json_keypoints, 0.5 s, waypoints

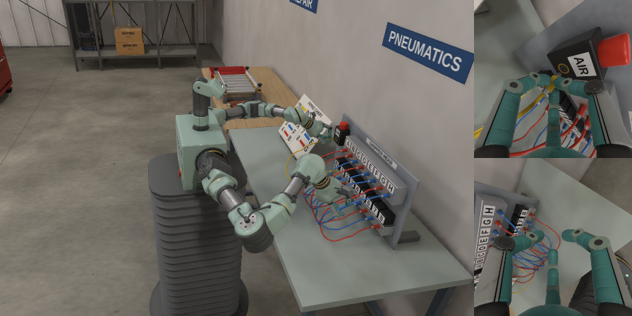R 451 -432 328, 61 0 -79, -79 0 -61, 32, tips 0 -24 146, 21 12 147, -20 12 147. L 700 167 256, 80 0 -60, 60 0 80, 9, tips 0 10 142, 13 -5 144, -13 -6 144. Base. Camera -150 -1290 1112, 21 83 -52, 97 -23 4
{"right": {"points": [377.0, -432.2, 422.3, 471.1, -431.8, 343.4, 430.2, -431.8, 311.7], "thumb": [0.0, -23.9, 146.4], "index": [20.8, 12.2, 146.8], "middle": [-20.5, 11.7, 146.6]}, "left": {"points": [604.5, 166.6, 328.3, 709.1, 166.6, 267.7, 691.5, 166.7, 244.3], "thumb": [0.0, 9.9, 142.2], "index": [12.8, -4.8, 143.8], "middle": [-13.1, -5.6, 144.0]}, "base": [0.0, 0.0, 0.000]}

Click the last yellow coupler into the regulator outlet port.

{"right": {"points": [377.1, -432.3, 422.2, 470.9, -432.0, 343.1, 430.4, -432.0, 311.7], "thumb": [0.0, -24.3, 147.1], "index": [20.6, 12.0, 146.7], "middle": [-20.3, 11.6, 146.6]}, "left": {"points": [614.5, 166.1, 327.7, 717.4, 167.1, 265.1, 705.6, 167.1, 248.9], "thumb": [0.0, 8.8, 141.8], "index": [-5.1, -2.8, 134.8], "middle": [4.3, -1.9, 134.5]}, "base": [0.1, 0.0, 0.000]}
